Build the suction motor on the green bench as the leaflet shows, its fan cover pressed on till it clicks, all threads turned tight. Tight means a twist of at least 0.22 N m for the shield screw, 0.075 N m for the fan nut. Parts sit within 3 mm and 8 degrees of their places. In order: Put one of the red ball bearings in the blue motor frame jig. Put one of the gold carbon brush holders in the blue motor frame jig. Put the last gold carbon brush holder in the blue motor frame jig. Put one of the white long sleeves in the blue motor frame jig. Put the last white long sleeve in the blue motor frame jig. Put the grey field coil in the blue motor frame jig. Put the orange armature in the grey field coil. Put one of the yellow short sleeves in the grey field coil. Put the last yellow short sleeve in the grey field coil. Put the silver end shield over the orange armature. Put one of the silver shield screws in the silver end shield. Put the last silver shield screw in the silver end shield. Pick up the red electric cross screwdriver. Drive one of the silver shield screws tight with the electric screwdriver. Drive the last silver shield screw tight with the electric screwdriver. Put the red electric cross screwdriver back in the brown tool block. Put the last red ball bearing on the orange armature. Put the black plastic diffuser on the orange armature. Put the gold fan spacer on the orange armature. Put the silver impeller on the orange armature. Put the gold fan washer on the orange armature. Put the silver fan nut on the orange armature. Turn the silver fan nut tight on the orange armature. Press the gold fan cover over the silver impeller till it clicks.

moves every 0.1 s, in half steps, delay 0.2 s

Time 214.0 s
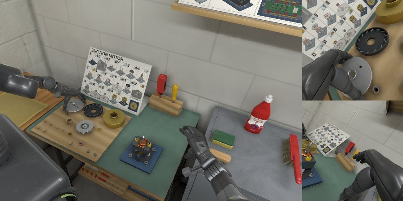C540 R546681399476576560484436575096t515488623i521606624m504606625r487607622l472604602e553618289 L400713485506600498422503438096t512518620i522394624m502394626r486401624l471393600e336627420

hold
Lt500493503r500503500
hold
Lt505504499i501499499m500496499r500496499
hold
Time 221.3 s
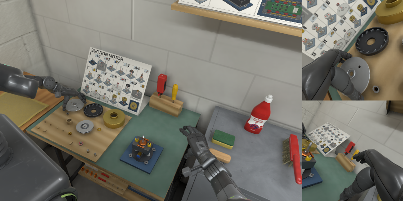C540 R546681399476576560484436575096t515488623i521606624m504606625r487607622l472604602e553618289 L400713485506600497422503438096t510516620i522392623m505389624r487394622l471393600e335627420

Lt506506497i499489491m499495495r501491494l501495496
Lt505503499i500496496r500494496l501498498
L502498499i500499499
Lt501500500r500498499
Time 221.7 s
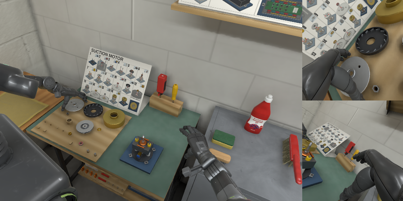C540 R546681399476576560484436575096t515488623i521606624m504606625r487607622l472604602e553618289 L400713485506600497422503438096t515524616i521383617m505381618r488385617l471384594e335627420

hold
Lt495499499
Lt498500499
hold
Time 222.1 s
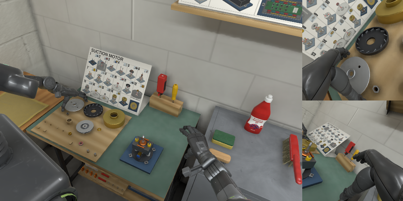C540 R546681399476576560484436575096t515488623i521606624m504606625r487607622l472604602e553618289 L400714485506600497422503438096t517525616i521382616m504381617r487381614l472385594e336627420

hold
L499498498501500502500
L497498499499502503500
L498500501
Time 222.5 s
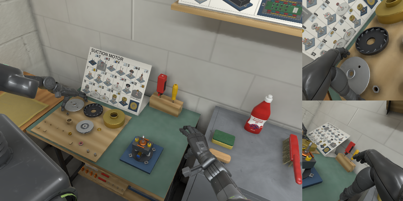C540 R546681399476576560484436575096t515488623i521606624m504606625r487607622l472604602e553618289 L400714485505600497422503438096t515525615i521382616m504381617r488381614l472385594e336627420

L498500501501502502500
L497500499501502502500
hold
hold
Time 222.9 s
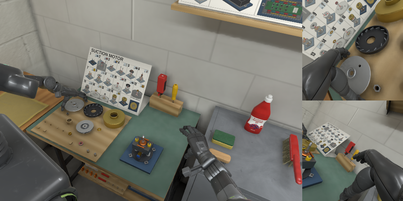C540 R546681399476576560484436575096t515488623i521606624m504606625r487607622l472604602e553618289 L399714486504600497421501439096t515525615i521382616m504381617r488381614l472385594e336628421

hold
Lt501499501i501501501m500501501r499503502l498503503
Lt502494504i501504502m500504501r498504502
hold
Lt502496503i500504502m500504501r499504502l499503502
Lt501498502i500504502m500504501r500504502l500503502
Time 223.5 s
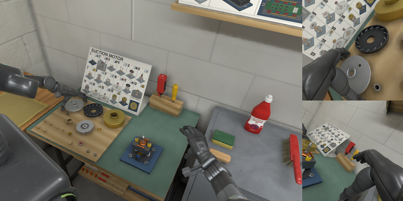C540 R546681399476576560484436575096t515488623i521606624m504606625r487607622l472604602e553618289 L399714486504600497421501439096t516523617i522383617m504382618r487383615l471387596e336628421

Lt501498501i500504501r500504501l500501501
Lt501498501i500504501m500503501r501504501l500501501
Lt498498501i500504501m500503501r501504501
Lt497498501i500502501r500504501
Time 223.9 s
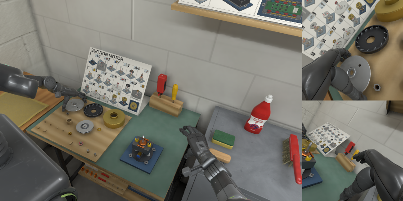C540 R546681399476576560484436575096t515488623i521606624m504606625r487607622l472604602e553618289 L399714486504600497421501439096t517519620i522388619m504387619r486388618l470390598e336628421

Li500502501m500503501r500504501l501502502
Lt498498501r500504501
Lt498498501i500502501m500502501r500504501
Lt498497501m500502501r500504501
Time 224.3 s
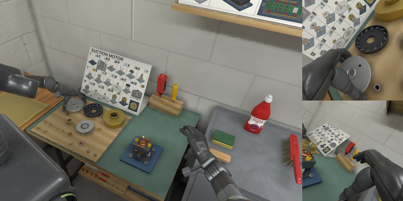C540 R546681399476576560484436575096t515488623i521606624m504606625r487607622l472604602e553618289 L399714486504600497421501439096t515516621i522391620m504390620r486393619l470391600e336628421

Lt499496501r500504501
Lm499503501r501504501
Lt500497501r501504501
hold
Lt501496501
hold
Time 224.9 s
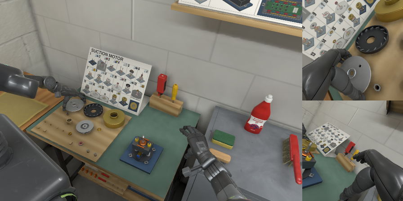C540 R546681399476576560484436575096t515488623i521606624m504606625r487607622l472604602e553618289 L399714486504600497421501439096t515516621i522392621m503393621r487398620l471394601e336628421

hold
L501498497
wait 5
L501496497t498497500
L501492497
L499488498e502488504
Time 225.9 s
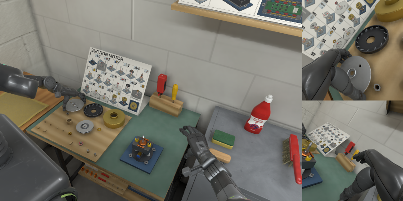C540 R546681399476576560484436575096t515488623i521606624m504606625r487607622l472604602e553618289 L399714486504600497421501439096t516515622i522392621m503392622r487398620l471394601e336628421

L500486500t498497501e502488504
L502486499e497494499
L501490497
L499490498t500496501
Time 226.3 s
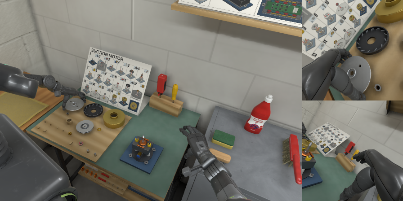C540 R546681399476576560484436575096t515488623i521606624m504606625r487607622l472604602e553618289 L399712486504600497421501439096t515515621i522392621m503393622r487398620l471394601e336626421

hold
hold
Lt497498500
Lt496498500
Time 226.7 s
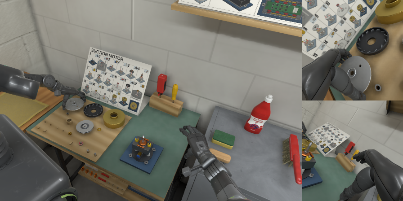C540 R546681399476576560484436575096t515488623i521606624m504606625r487607622l472604602e553619289 L399712486504600497421501439096t516514622i522392621m503392622r487398620l471394601e335626421

Lt495497500
hold
hold
L501484497
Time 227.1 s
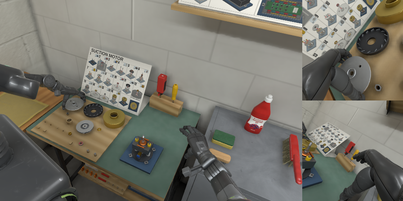C540 R546681399476576560484436575096t515488623i521606624m504606625r487607622l472604602e553619289 L399712486504600497421501439096t513514621i522392621m503392622r487398620l471394601e335626420

L503468496
L512448489
L525438479
L544446464500496500500
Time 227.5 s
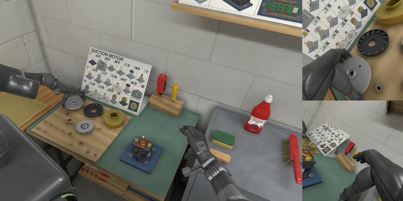C540 R546681399476576560484436575096t515488623i521606624m504606625r487607622l472604602e553619289 L399708486504600497421501439096t512514621i522392621m503392622r487397620l471394601e335625420

L557460455500494500500
L567474447499494498500
L569478446499494498500
L569480446499494498500
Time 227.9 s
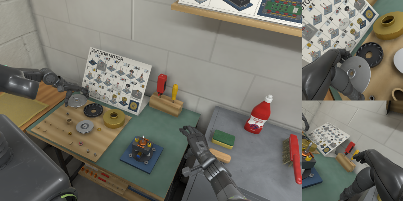C540 R546681399476576560484436575096t515488623i521606624m504606625r487607622l472604602e553619289 L408699479504600497423501437096t512514621i522392621m503392622r487397620l471394601e332622418

L567478447500494500500e519492514
L567478447500494500500e523492517
L569478446500494500500e529494520
L567482447499494498500
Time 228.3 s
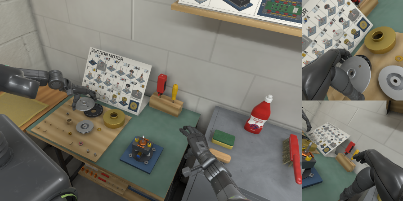C540 R546681399476576560484436575096t515488623i521606624m504606625r487607622l472604602e553618289 L422696468504600497425501434096t512514621i522392621m503392622r487397620l471394601e335622420

L567480447501494497500
L567480447
L567480447500494500500
L567478447500494500500
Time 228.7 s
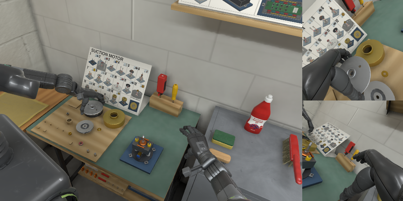C540 R546681399476576560484436575096t515488623i521606624m504606625r487607622l472604602e553618289 L436692458505600498428502431096t512514621i522392621m503392622r487397620l471394601e341621424

L567480447500494500500
L569478446499494498500e565496526
L566480445e568494524
L565480448502496499500e572494522
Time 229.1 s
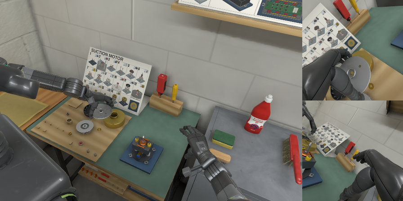C540 R546681399476576560484436575096t515488623i521606624m504606625r487607622l472604602e553618289 L449689448506600498431502428096t512514621i522392621m503392622r487397620l471394601e351622429

L564480446500494500500
L565480448500494500500
L565480448500494500500
L567482447500494500500
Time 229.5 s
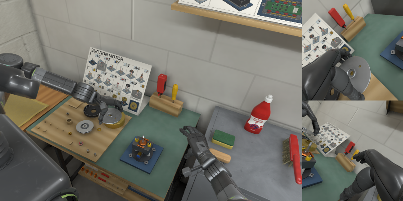C540 R546681399476576560484436575096t515488623i521606624m504606625r487607622l472604602e553619289 L463685438506600498434503425096t512514621i522392621m503392622r487397620l471394601e365621434

L567480447
L565480448501496497500e587492500
L565478448501494497500
L565478448502494499500
